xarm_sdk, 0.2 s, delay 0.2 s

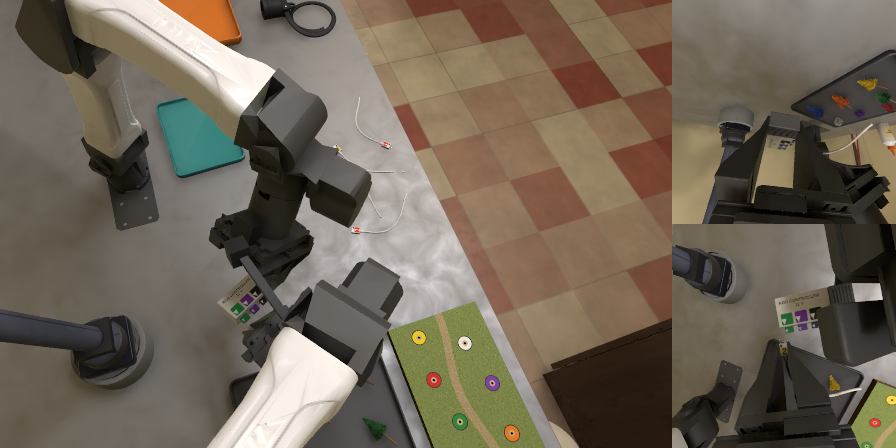R 195 -64 137, -28 26 -92, 86 49 -12, 10. L 243 17 115, -42 -37 -83, 50 -85 13, 36. Camera 209 -220 733, 20 40 -89, 94 -33 7
right.set_servo_cartesian([195.1, -63.6, 137.1, -172.7, -21.4, 117.1])
right.set_gripper_position(112)
left.set_servo_cartesian([243.1, 16.8, 114.8, 171.3, 33.2, 25.7])
left.set_gripper_position(404)

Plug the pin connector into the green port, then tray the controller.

right.set_servo_cartesian([177.2, -40.9, 134.9, -166.9, -23.7, 115.3])
right.set_gripper_position(0)
left.set_servo_cartesian([221.0, 35.1, 109.5, 172.9, 39.1, 27.6])
left.set_gripper_position(291)
